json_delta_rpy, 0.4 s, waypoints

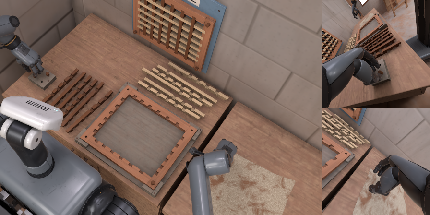R 511 -323 989, 0 0 -100, 100 2 0, 40, tips 17 18 123, 26 75 125, 6 75 125, -13 40 66. L 381 501 934, 0 -1 -100, -21 98 -1, 17, tips 17 -30 124, 25 -64 124, 6 -64 124, -13 -40 67. Base. Camera -75 -387 2264, 43 24 -87, 59 -81 7

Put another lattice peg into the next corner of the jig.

{"right": {"position": {"x": 0.1, "y": -0.1, "z": -0.1}, "thumb": {"thumb_x": -0.1, "thumb_y": 0.2, "thumb_z": 0.0}, "index": {"index_x": 0.0, "index_y": 0.2, "index_z": 0.0}, "middle": {"middle_x": 0.0, "middle_y": 0.6, "middle_z": 0.0}, "ring": {"ring_x": -0.2, "ring_y": -0.1, "ring_z": -0.5}}, "left": {"position": {"x": -0.3, "y": -0.6, "z": -16.3}, "rotation": {"roll": 0.0, "pitch": 0.0, "yaw": -0.1}, "thumb": {"thumb_x": 0.1, "thumb_y": -0.1, "thumb_z": 0.0}, "index": {"index_x": -0.1, "index_y": 0.5, "index_z": 0.0}, "middle": {"middle_x": 0.0, "middle_y": 0.2, "middle_z": 0.1}, "ring": {"ring_x": -0.2, "ring_y": 0.0, "ring_z": 0.1}}}
